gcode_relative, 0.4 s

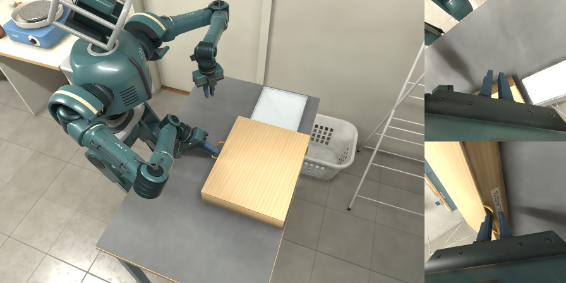R 397 0 75, 72 18 -67, -68 0 -73, 15. L 302 190 180, -1 0 -100, 67 74 -1, 13. Base. Camera 722 -656 1091, -27 55 -79, 92 39 -5

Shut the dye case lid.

T1 G91 G1 X-6.8 Y-1.6 Z7.8 A0.0 B0.0 C0.0 S16.1
T2 G91 G1 X0.1 Y0.6 Z2.8 A0.0 B0.0 C0.0 S19.6
